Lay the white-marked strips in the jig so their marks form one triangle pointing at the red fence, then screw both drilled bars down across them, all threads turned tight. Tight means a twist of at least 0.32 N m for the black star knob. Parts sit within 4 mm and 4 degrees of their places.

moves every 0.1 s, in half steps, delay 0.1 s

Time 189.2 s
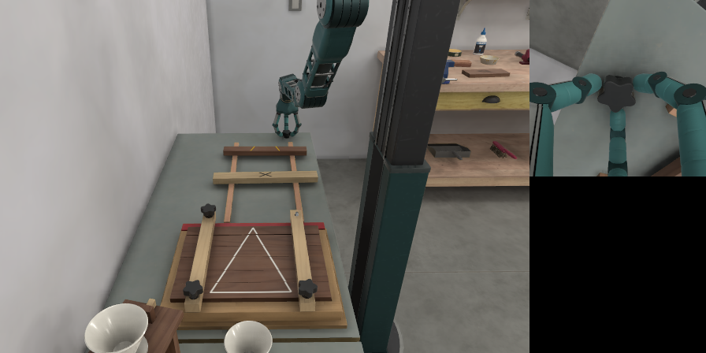C532 R524681635500600500500500400038t500473652i523513653m476514652e538610554

R500500500t500502499i496498498m503498499
Rt500507497i489494495m510494496
Rt500513494i483490490m517490491
Rt500515494i481489490m519489491
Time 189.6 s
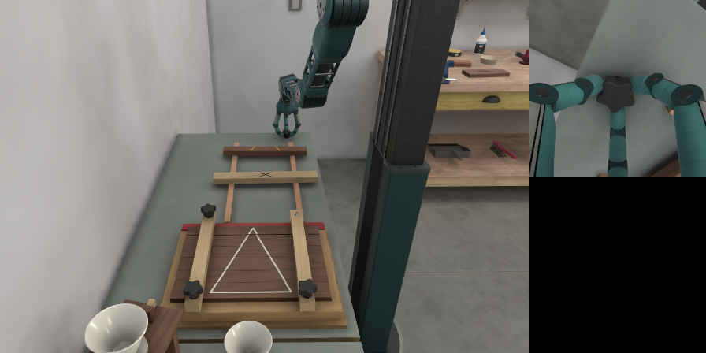C532 R524681635500600500500500400033t500475652i520512652m478513652e538610554

Rm517490491
hold
hold
R500478498
R497456490500498500500
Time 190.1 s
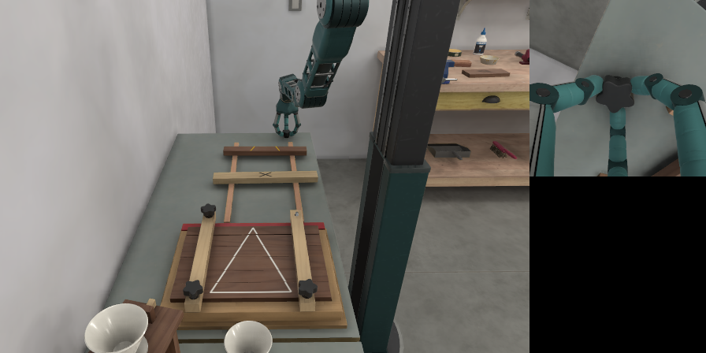C532 R524681635500600500500500400032t500475652i519511652m479512651e538610554

R484450459502492500500
R473456424502486498500
R464466401502482496500
R462476393500480496500
